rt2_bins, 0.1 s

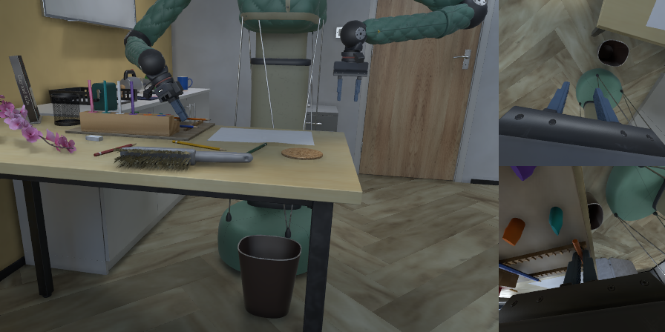R 525 -256 766, 0 52 -85, -100 1 0, 6. L 383 291 842, 0 0 -100, 0 -100 0, 46. Base. Camera 1739 190 958, -95 -17 -27, -18 98 2

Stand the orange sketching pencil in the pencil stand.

0 133 128 139 122 119 132 255 128 128 128 128 128 128 149 128 128 128
